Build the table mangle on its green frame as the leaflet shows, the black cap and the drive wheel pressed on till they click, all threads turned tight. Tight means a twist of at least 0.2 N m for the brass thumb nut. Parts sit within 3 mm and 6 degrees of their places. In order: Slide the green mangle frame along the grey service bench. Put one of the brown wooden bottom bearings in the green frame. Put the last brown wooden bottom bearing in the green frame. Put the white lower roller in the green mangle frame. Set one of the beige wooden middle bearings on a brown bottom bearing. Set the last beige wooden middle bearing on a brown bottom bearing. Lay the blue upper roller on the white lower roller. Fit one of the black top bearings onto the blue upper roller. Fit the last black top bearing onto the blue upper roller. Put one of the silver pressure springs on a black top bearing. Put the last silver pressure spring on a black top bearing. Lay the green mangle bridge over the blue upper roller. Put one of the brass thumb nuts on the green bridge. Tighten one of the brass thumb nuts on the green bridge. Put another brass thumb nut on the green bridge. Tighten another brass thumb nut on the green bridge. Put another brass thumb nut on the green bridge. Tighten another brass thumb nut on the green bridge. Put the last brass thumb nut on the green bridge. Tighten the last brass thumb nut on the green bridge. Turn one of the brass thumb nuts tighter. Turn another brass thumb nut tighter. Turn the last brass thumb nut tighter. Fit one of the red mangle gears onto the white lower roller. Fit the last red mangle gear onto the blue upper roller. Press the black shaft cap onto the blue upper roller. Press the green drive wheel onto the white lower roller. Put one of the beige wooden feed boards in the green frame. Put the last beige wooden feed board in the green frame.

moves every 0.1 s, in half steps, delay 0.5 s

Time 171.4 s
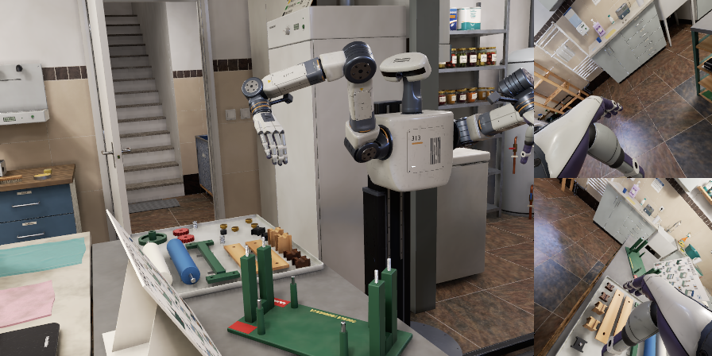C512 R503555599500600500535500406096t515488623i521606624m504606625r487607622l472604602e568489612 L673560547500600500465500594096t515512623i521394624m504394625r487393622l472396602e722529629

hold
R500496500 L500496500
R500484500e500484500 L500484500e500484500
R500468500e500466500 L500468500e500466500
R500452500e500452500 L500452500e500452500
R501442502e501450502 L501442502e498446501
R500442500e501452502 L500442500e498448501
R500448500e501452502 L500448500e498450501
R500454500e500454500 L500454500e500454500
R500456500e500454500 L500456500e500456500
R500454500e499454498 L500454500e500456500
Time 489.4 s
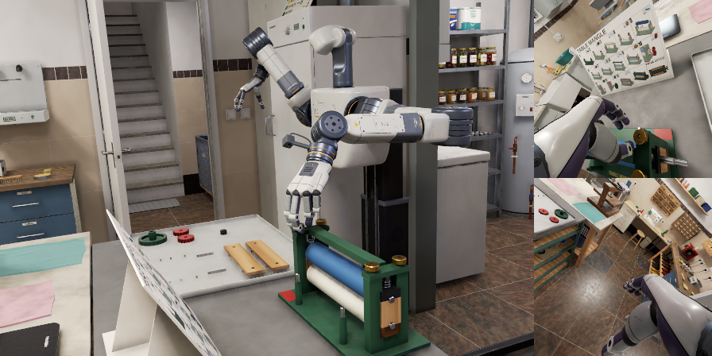C512 R479528800500600500407500464096t515488623i521606624m504606625r487607622l472604602e493462735 L515576500500600500559500581027t514474624i524432625m506432625r490460565l479461559e611532540

L462500538
L448502542i501506499
L448500518i500509499
L448498490i500506499
L478498462i500501500m500505498
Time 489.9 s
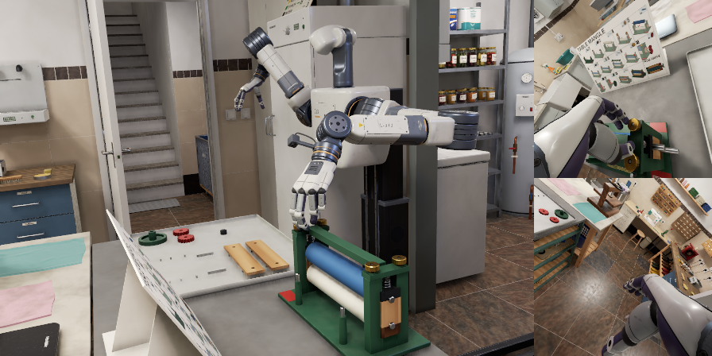C512 R480528800500600500407500464096t515488623i521606624m504606625r487607622l472604602e493462735 L518577505500600499558501581029t515474624i524429626m506432625r490460565l479461559e615535541

L514502455i500499500m500501499
L541500458
L551496464
L554500485t491498500m500499501
L551512517t490497500
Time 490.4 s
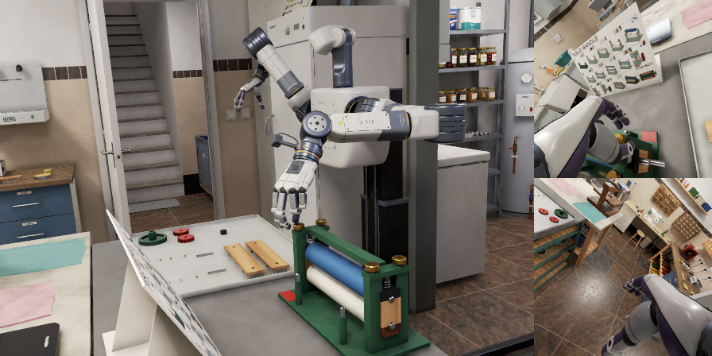C512 R479528801500600500407500464096t515488623i521606624m504606625r487607622l472604602e493462735 L508577508500600500559500581027t515475624i524433625m506432625r490460565l479461559e607530538

L520510539
L485502543t499500500
L458498540t502501500
L448500542
L450500517i500508499
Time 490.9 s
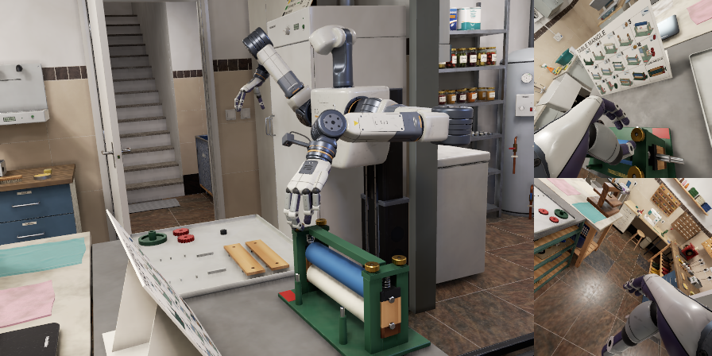C512 R479528800500600500407500464096t515488623i521606624m504606625r487607622l472604602e493462735 L517576502500600500559500581028t516475624i524432625m506432625r490460565l479461559e611532540

L453498486m501506498
L480498461i500501500m500505498
L513500458i500499500m500501499
L540500461
L551496464m500499501
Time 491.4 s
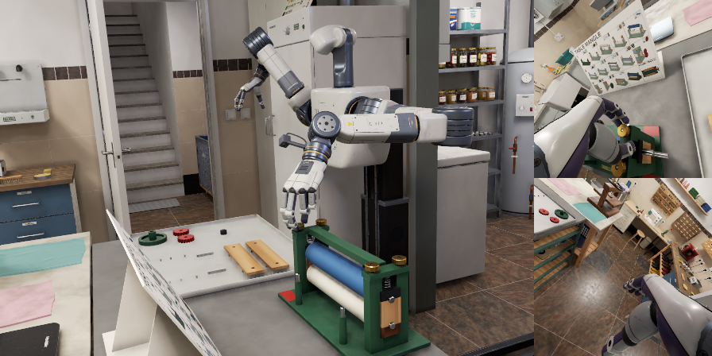C512 R479528800500600500407500464096t515488623i521606624m504606625r487607622l472604602e493462735 L512577510500600500558500581032t515475624i524431625m506426627r490460565l479461559e611532540

L554498485t491498500
Re501500502 L552510514e548534519
L522512538t494499500
L484504541t499500500
L459500542
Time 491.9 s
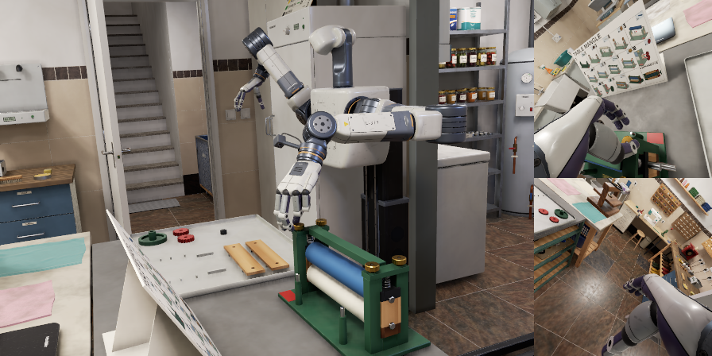C512 R479528800500600500407500464096t515488623i521606624m504606625r487607622l472604602e493462735 L511576503500600500559500581031t526477625i524432625m506432625r490460565l479461559e607530538

L450498542t502504500i500503500m500498500
L469496518m500498500
L494494485m501503498
L513494467t500501500i500499500m501504498
hold
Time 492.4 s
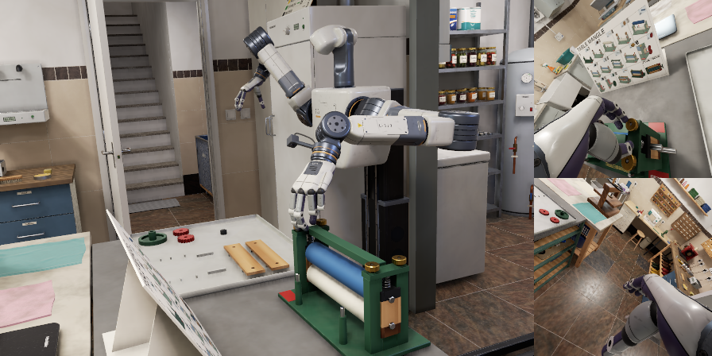C512 R480528799500600500407500464096t515488623i521606624m504606625r487607622l472604602e493462735 L517577506500600500558500581031t514474624i523425626m506431626r490460565l479461559e614535541

L504500491
hold
hold
hold
L507464492500494500500t500501500i500499500m499499501
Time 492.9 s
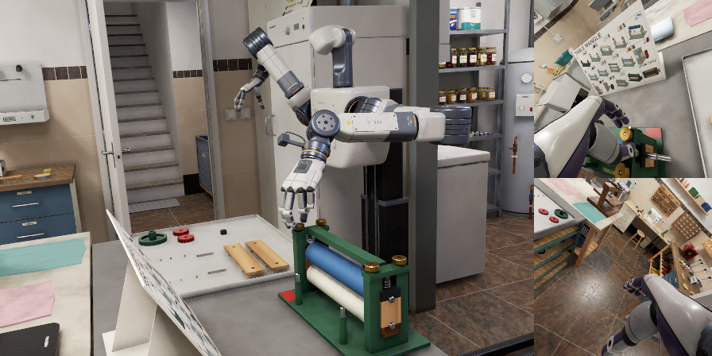C512 R479528800500600500407500464096t515488623i521606624m504606625r487607622l472604602e493462735 L513576507500600500559500581033t515477624i523430626m506429625r490460565l479461559e610532539

L518432476500486500500
L542428441500464500500
L567450408500444500500
L584472385500428500500
L589482378500424500500
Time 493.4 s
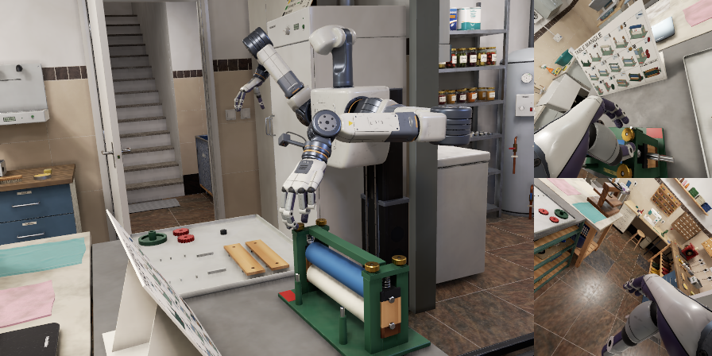C512 R479528800500600500407500464096t515488623i521606624m504606625r487607622l472604602e493462735 L513576506500600500559500581034t515478624i523429626m507429625r490460565l479461559e610532539

L591492377499424498500
L588500380499426498500
L586508381499426498500
L586516381499426498500e445466488
L578524391499432498500e433462488
